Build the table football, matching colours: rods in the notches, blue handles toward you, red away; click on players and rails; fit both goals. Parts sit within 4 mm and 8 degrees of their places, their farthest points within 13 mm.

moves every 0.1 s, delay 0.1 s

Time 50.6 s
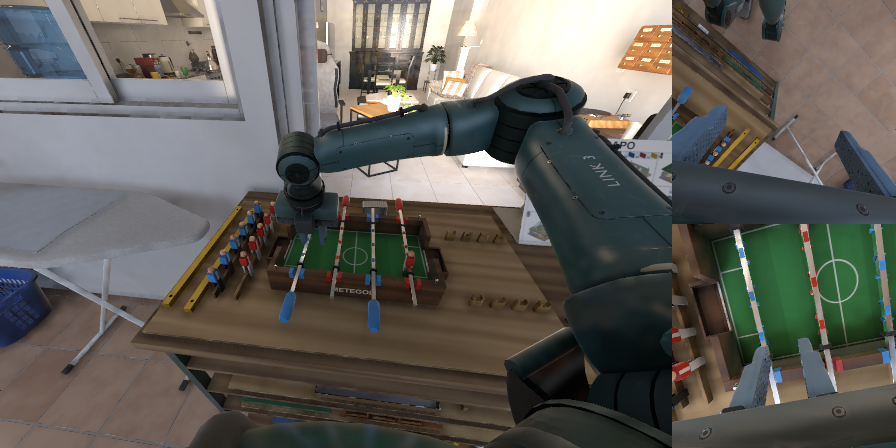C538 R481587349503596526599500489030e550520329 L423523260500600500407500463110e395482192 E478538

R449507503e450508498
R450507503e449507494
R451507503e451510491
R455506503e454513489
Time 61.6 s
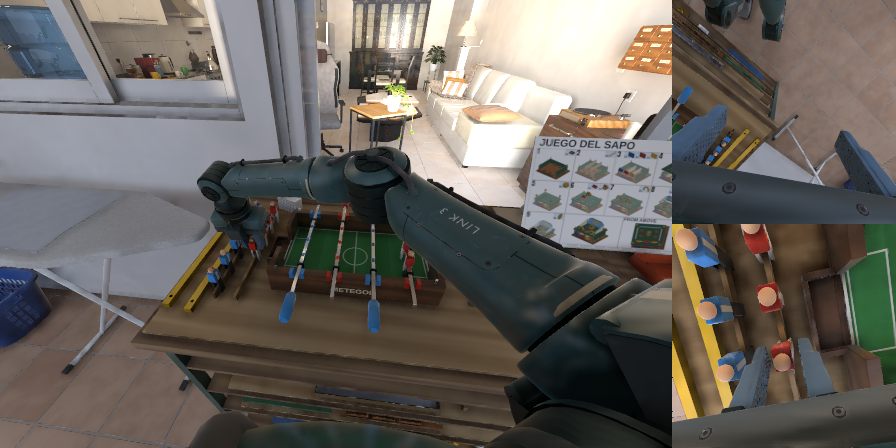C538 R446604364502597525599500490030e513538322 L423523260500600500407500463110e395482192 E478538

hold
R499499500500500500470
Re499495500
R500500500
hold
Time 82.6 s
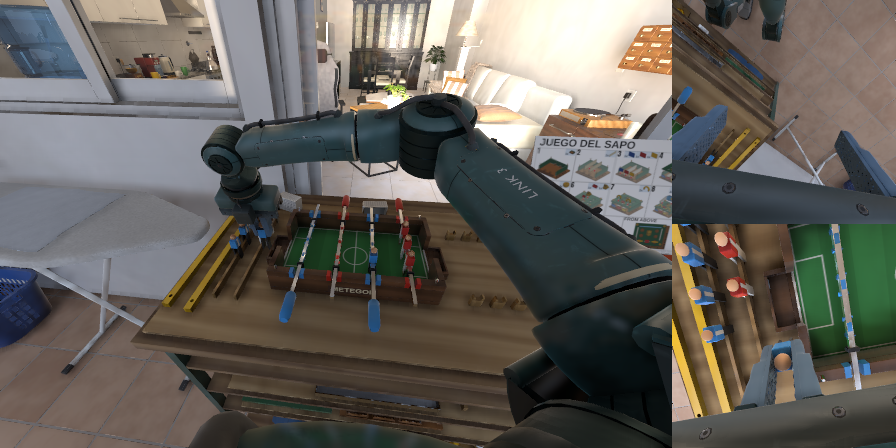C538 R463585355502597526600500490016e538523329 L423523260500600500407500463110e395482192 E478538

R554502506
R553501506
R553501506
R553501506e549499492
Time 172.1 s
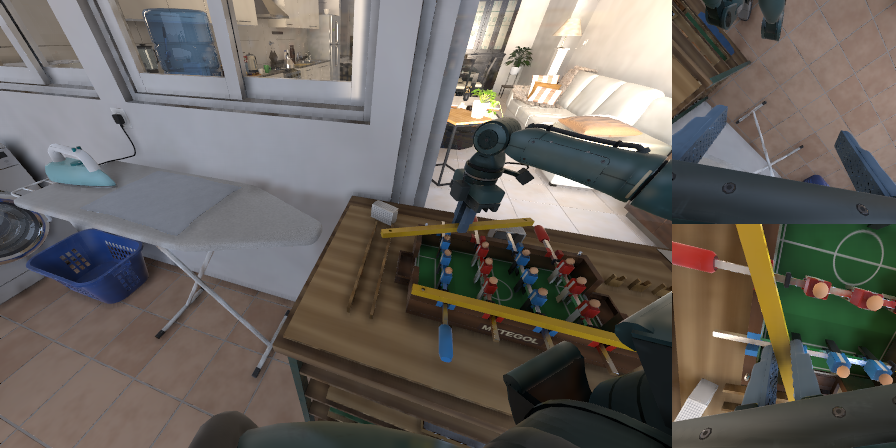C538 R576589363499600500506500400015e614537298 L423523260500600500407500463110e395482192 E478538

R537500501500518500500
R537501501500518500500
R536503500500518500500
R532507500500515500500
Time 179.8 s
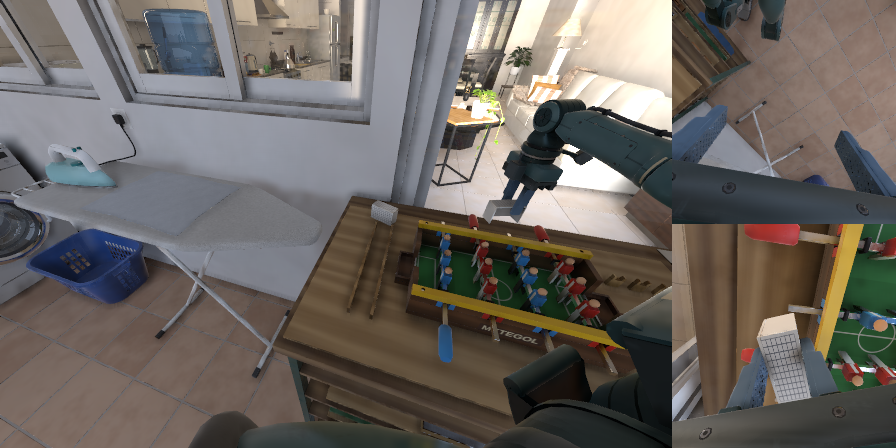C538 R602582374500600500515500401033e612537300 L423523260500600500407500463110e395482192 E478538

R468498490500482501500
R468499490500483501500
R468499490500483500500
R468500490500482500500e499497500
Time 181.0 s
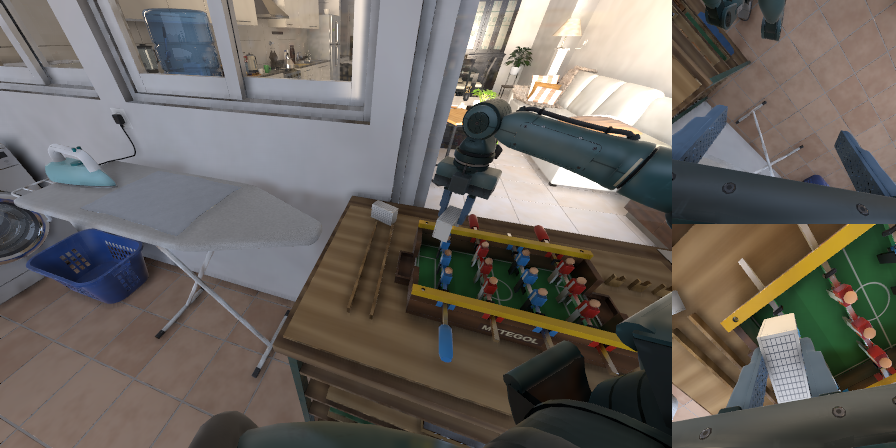C538 R562581361500600500580500440033e609536303 L423523260500600500407500463110e395482192 E478538

R468503490500483501500
R469506490500483501500
R470510490500482500500e490497510
R475514492500486500500
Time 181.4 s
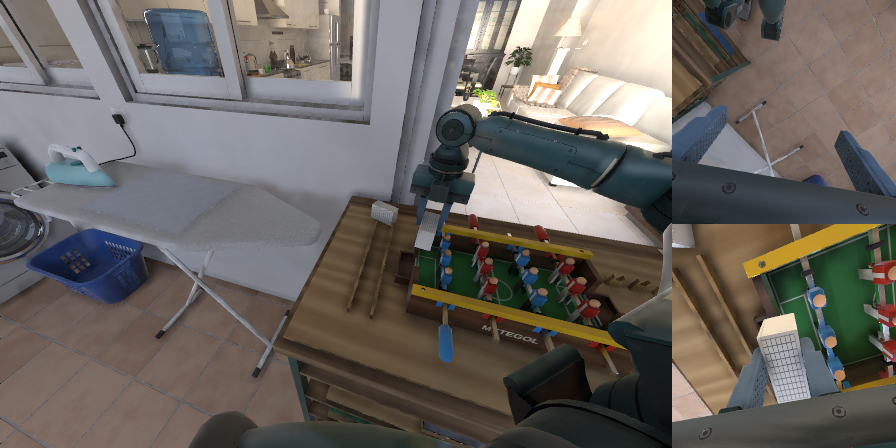C538 R548584357500600500593500464033e605535308 L423523260500600500407500463110e395482192 E478538

R483517495
R492515497
R497507499
R500501500500500500500
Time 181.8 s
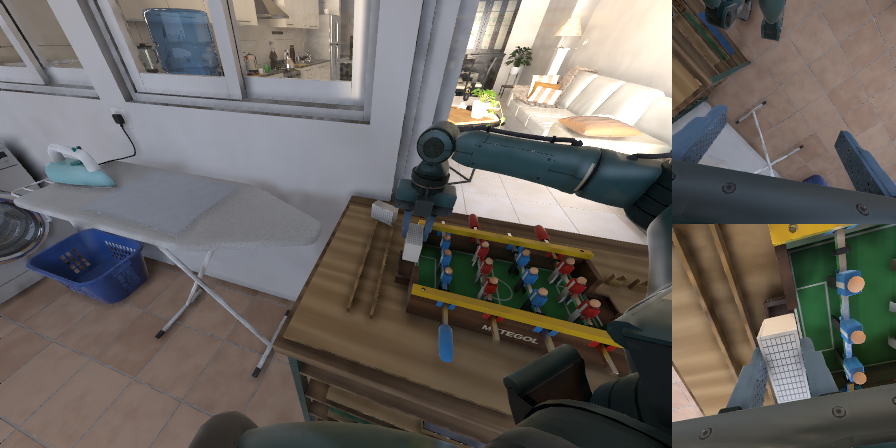C538 R543589355500600500595500469033e604536310 L423523260500600500407500463110e395482192 E478538

R500500500
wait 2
R501501500
R502503500
R501511500
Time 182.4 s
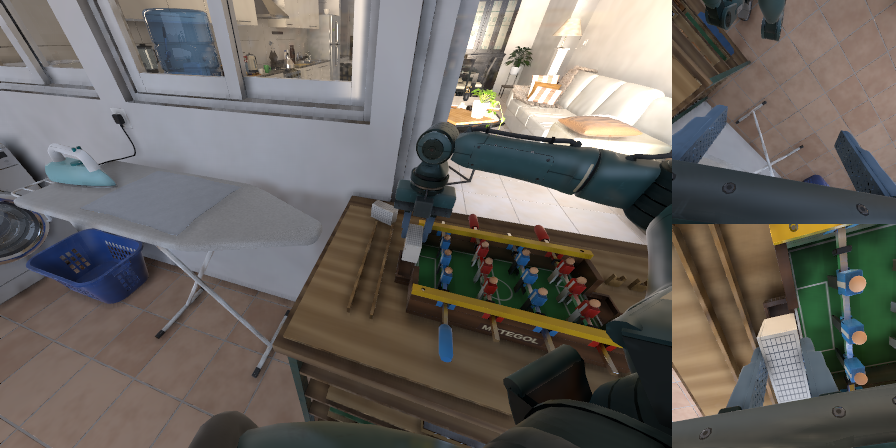C538 R544590355500600500595500469033e604536310 L423523260500600500407500463110e395482192 E478538

R500519500
R500525500
R500526500
R500522500
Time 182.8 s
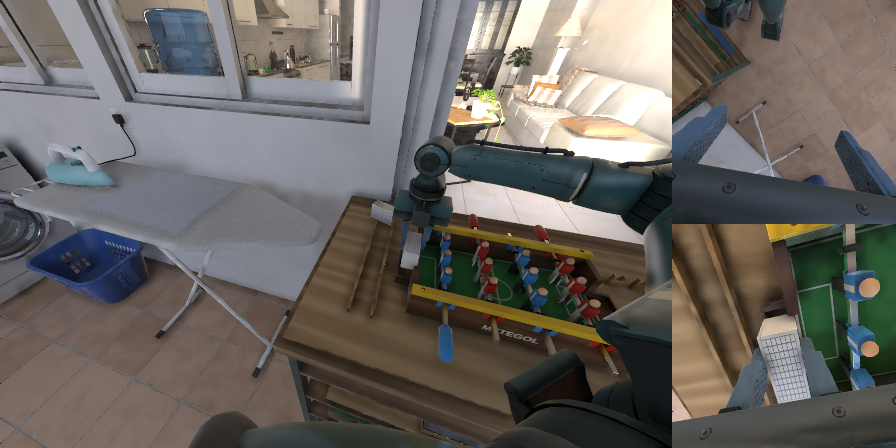C538 R544598355500600500595500469033e603539310 L423523260500600500407500463110e395482192 E478538

R499516501
R499509501
hold
hold
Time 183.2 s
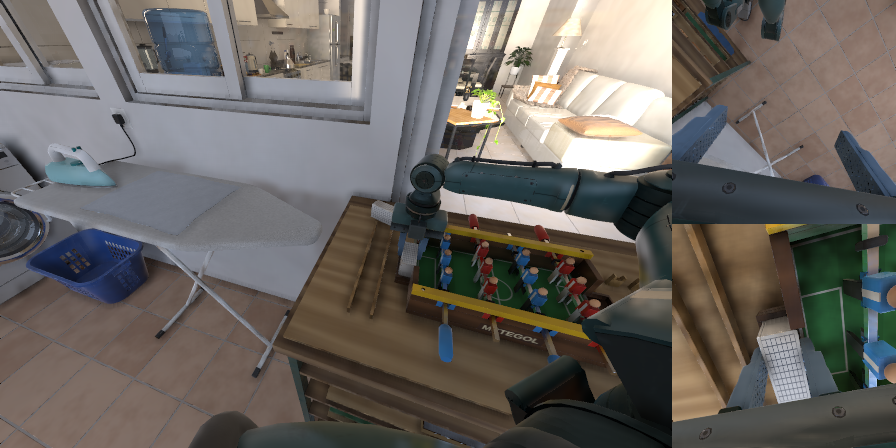C538 R543604356500600500595500469033e603540310 L423523260500600500407500463110e395482192 E478538

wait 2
R500500499500500500540
R500500499500500500540
R500500500500500500540
R500500501500500500540
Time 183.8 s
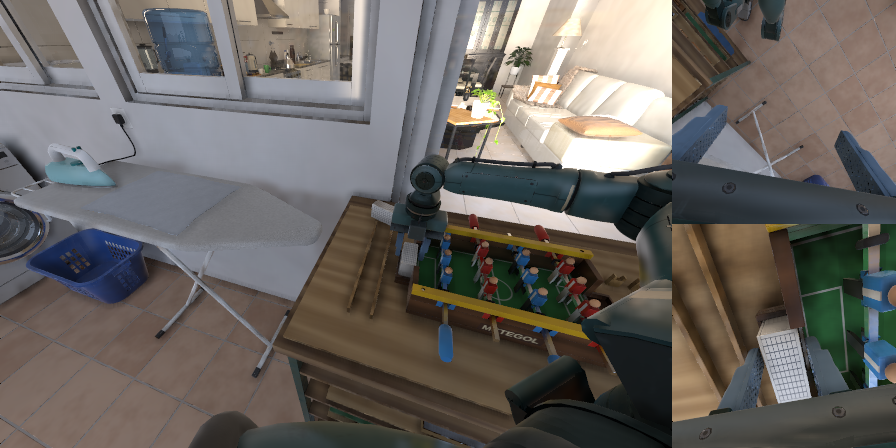C538 R543604355500600500595500469053e603540310 L423523260500600500407500463110e395482192 E478538

R500500500500500500535
hold
R500500500
hold
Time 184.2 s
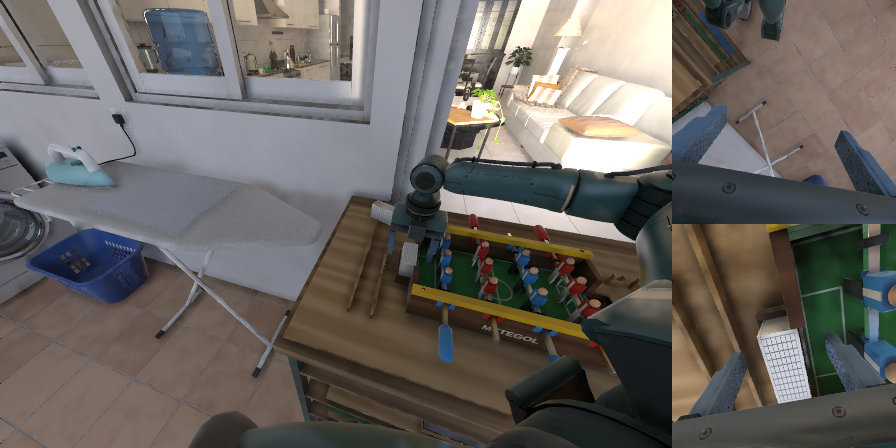C538 R543604355500600500595500469089e603540310 L423523260500600500407500463110e395482192 E478538

hold
hold
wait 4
R500494502
R499483507
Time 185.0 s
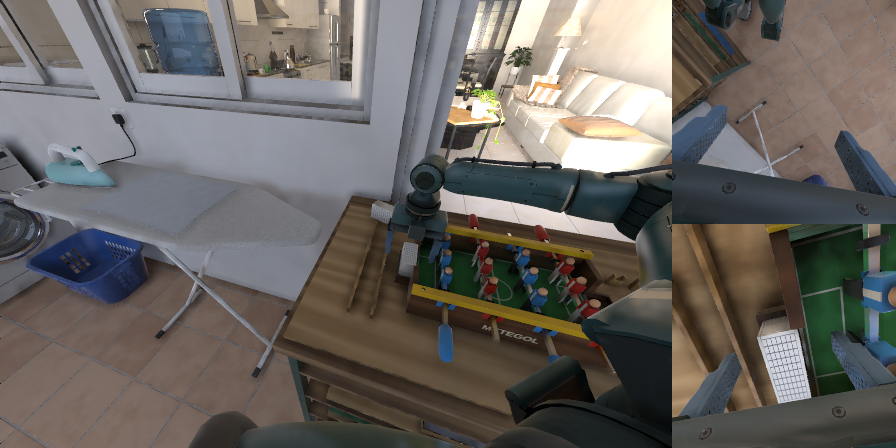C538 R543603356500600500595500469092e603540310 L423523260500600500407500463110e395482192 E478538

R497476519501503500500
R496477534503507499500e482491515
R494483546504511497500e473490521
R493490552504512497500
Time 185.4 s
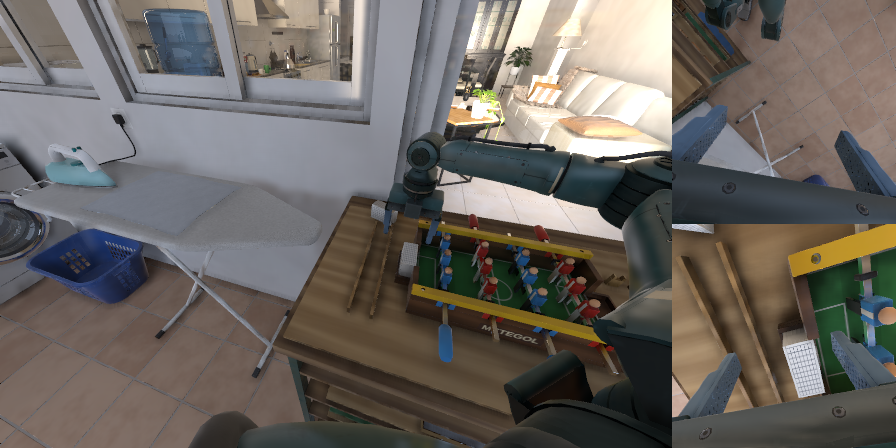C538 R541593372502600504591500458092e596536316 L423523260500600500407500463110e395481192 E478538

R493495554505512497500
R493498554505512497500
R493500553505512497500
R493502551505511497500
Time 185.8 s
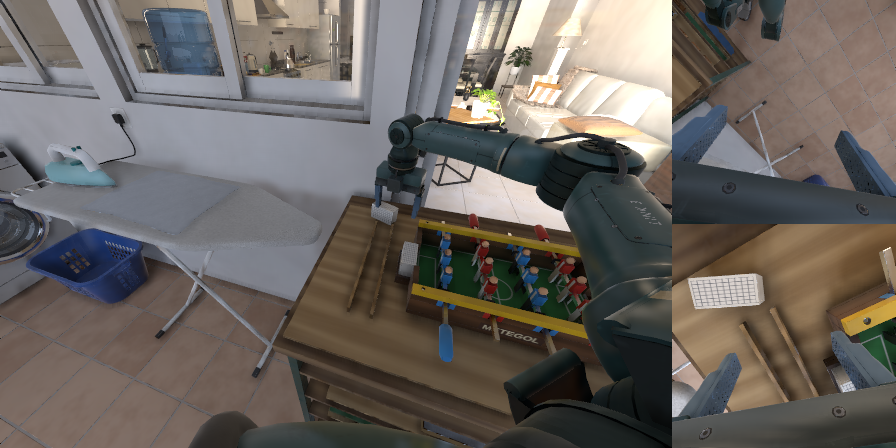C538 R538592392507599509583499444092e578536326 L423523260500600500407500463110e395482192 E478538

R494503544505510498500
R496505533504507498500
R498506520502504499500
R500504509
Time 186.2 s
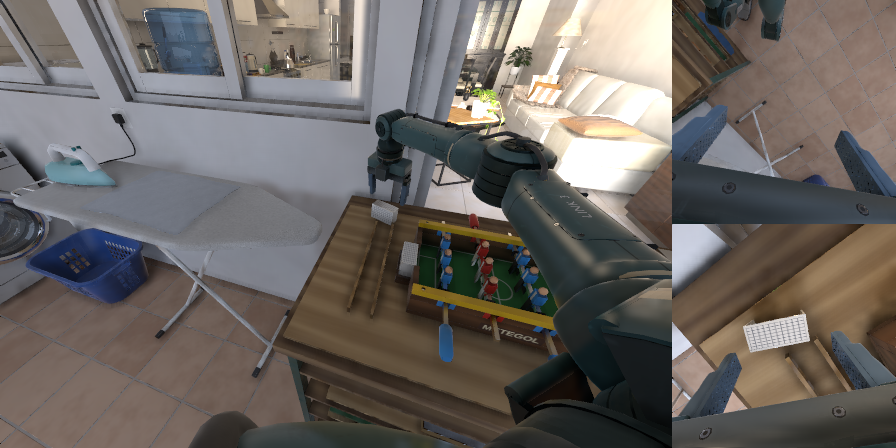C538 R536593407510599512576500435092e560538331 L423523260500600500407500463110e395482192 E478538

hold
hold
R500501500501500499500
hold
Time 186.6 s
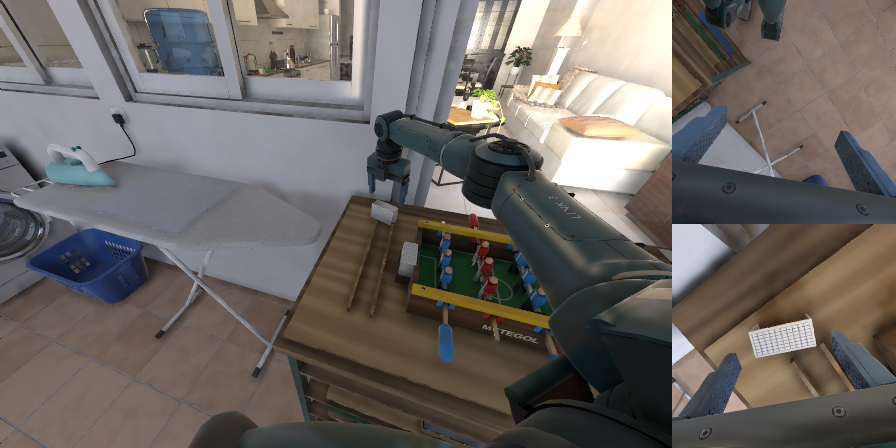C538 R536594407510599513576500435092e559538331 L423523260500600500407500463110e395482192 E478538

R500500500500500500500
hold
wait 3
R499501500
hold
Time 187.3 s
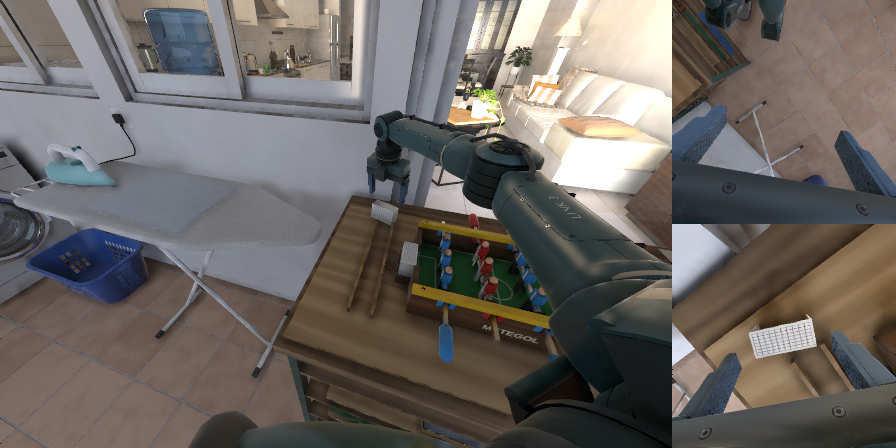C538 R536594407510599513576500435092e559539331 L423523260500600500407500463110e395482192 E478538

hold
hold
R500508500
R499516500
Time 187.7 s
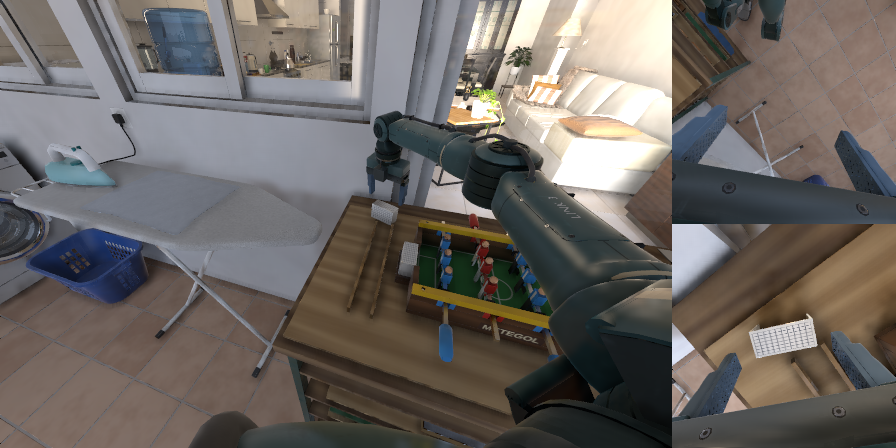C538 R536595407510599513576500435092e559539331 L423523260500600500407500463110e395482192 E478538

R499522501
R500522501
R501520500e498506499
R500514500
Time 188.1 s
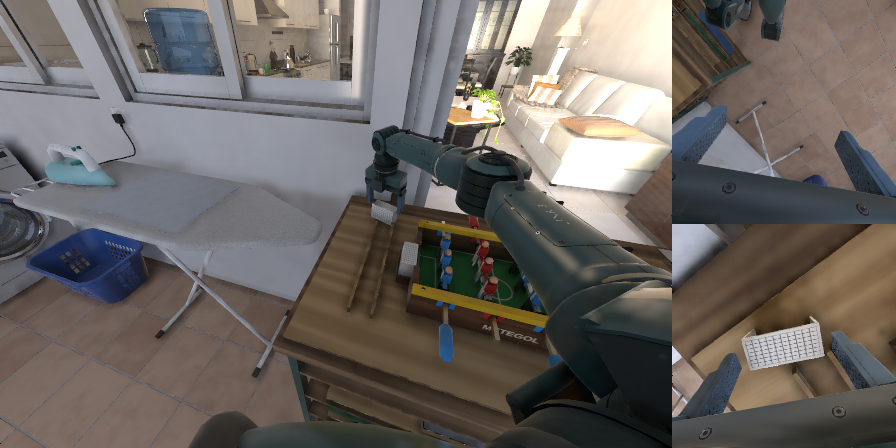C538 R536605408510599513576500435092e557543331 L423523260500600500407500463110e395482192 E478538

R500508500
hold
hold
hold
R500499500500500500480
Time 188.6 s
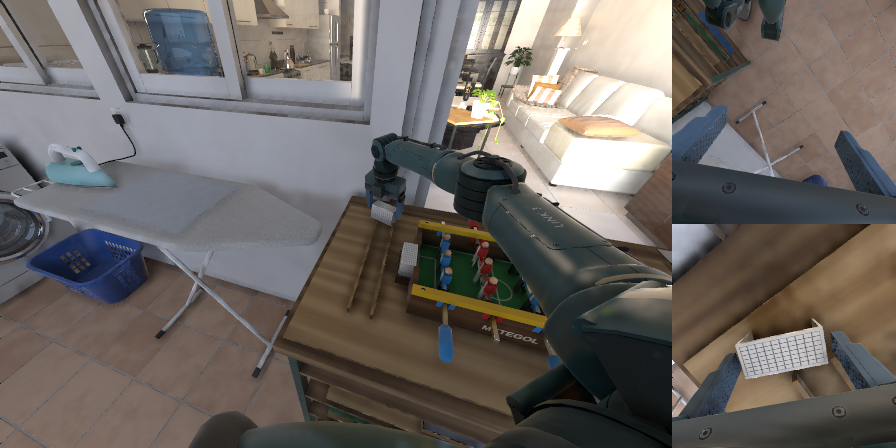C538 R536607408510599513576500435092e557544331 L423523260500600500407500463110e395482192 E478538

hold
hold
hold
hold
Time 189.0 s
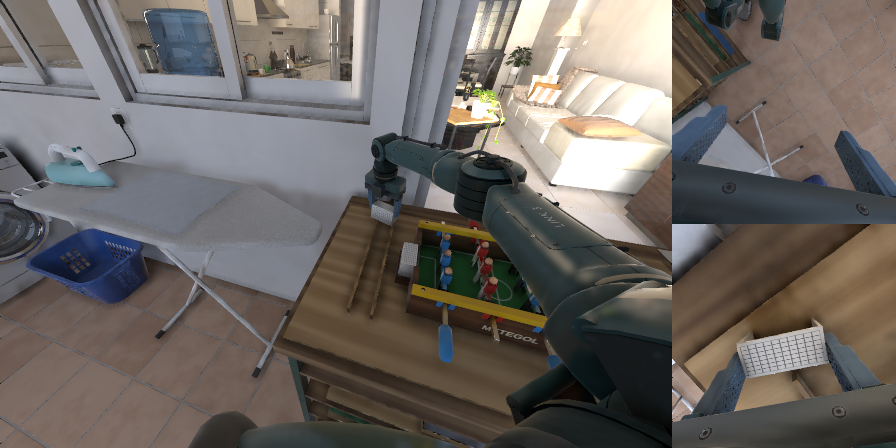C538 R536607408510599513576500435076e557544331 L423523260500600500407500463110e395482192 E478538

hold
R500494500500500500495
R500482499
R502470498
R506464495
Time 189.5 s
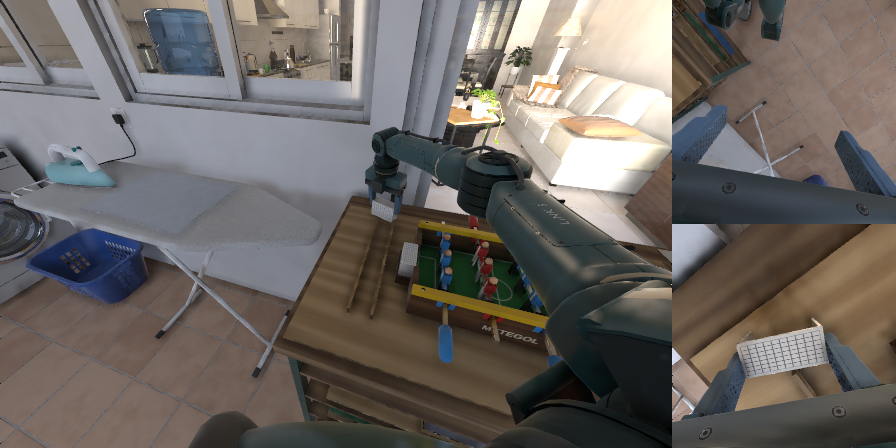C538 R536600407511599513576500435076e559541331 L423523260500600500407500463110e395482192 E478538

R508467493500504500500
R509475493500510500500
R510482492500514500500
R511485491500517500500
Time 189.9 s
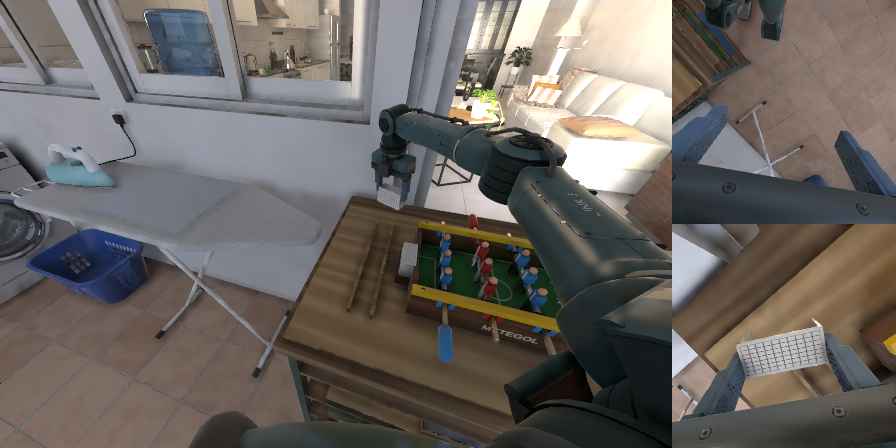C538 R541587403512599511565501424076e566535329 L423523260500600500407500463110e395482192 E478538

R513487490500518500500
R513489489500518500500e514490495
R514491488500518500500e516492494
R515494487500519500500
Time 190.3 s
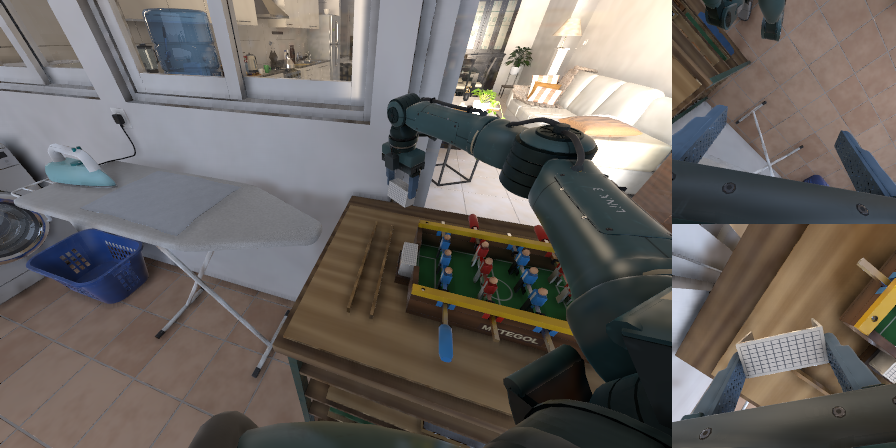C538 R546583399515599509545501411076e572532328 L423523260500600500407500463110e395482192 E478538

R515496487499519500500
R515497487499519500500
R516498486500518500500
R516498486500518500500
